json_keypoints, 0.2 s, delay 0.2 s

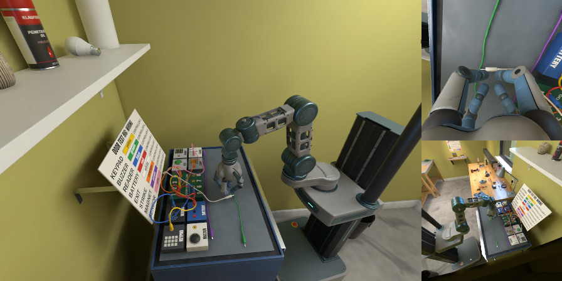R 566 -4 1019, 0 0 -100, 81 -59 0, 24, tips 0 -22 158, 21 0 157, 0 22 157, -22 0 157. Base. Camera 771 561 1676, -19 -81 -55, -97 23 -1
{"arm": {"points": [566.0, -3.8, 1139.0, 548.4, 9.3, 1018.9, 584.0, -16.6, 1019.0], "thumb": [0.0, -21.6, 157.6], "index": [21.5, 0.0, 157.4], "middle": [0.0, 21.5, 157.3], "ring": [-22.0, 0.0, 157.4]}, "base": [0.0, 0.0, 0.000]}

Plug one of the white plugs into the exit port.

{"arm": {"points": [563.3, 10.2, 1113.1, 545.4, 23.6, 993.1, 581.1, -3.2, 993.1], "thumb": [0.0, -21.7, 157.6], "index": [22.0, 0.0, 157.4], "middle": [0.0, 22.0, 157.3], "ring": [-22.6, 0.0, 157.3]}}
